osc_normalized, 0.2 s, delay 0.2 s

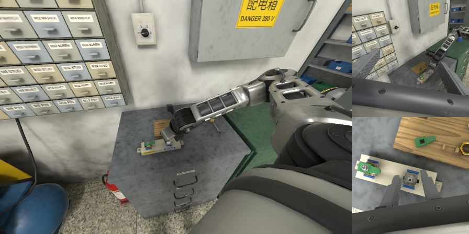R 422 -247 74, 50 -1 -87, 3 -100 3, 37. L 331 256 512, 39 -92 -7, -87 -34 -37, 110. Base. Head -37 40. Camera 108 -51 501, 61 -46 -64, -60 -80 0

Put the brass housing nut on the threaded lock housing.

[0.061, -0.169, 0.018, -0.100, 0.131, 0.395, 0.26, 0.000, 0.000, 0.000, 0.000, 0.000, 0.000, -1.00, 0.000, 0.000, 0.000, 0.000, 0.000]
